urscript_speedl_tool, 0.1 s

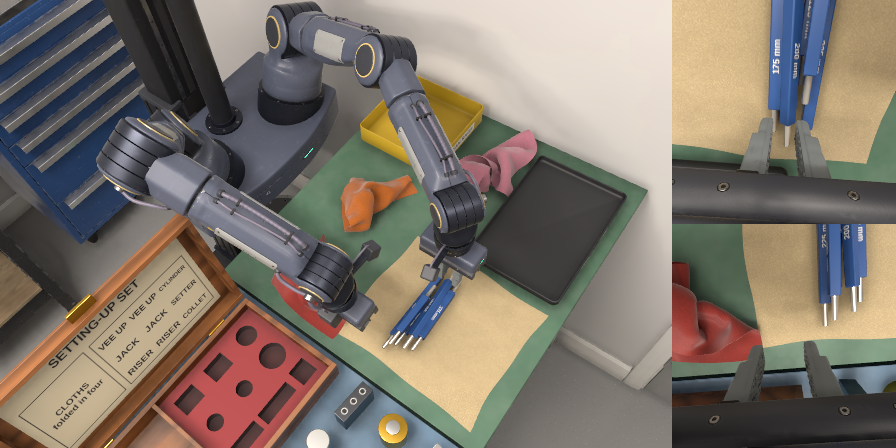R -74 993 462, 11 98 14, 78 0 -62, 36. L 110 1028 553, 0 100 0, -78 0 62, 20. Camera 1091, -9 83 55, 99 10 0

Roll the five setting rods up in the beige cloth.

speedl(in_tool([0.007, -0.006, 0.008, -0.02, -0.05, 0.33]), a=5) # right
rq_move(171) # right
speedl(in_tool([-0.005, 0.024, -0.037, 0.00, 0.00, -0.33]), a=5) # left
rq_move(208) # left
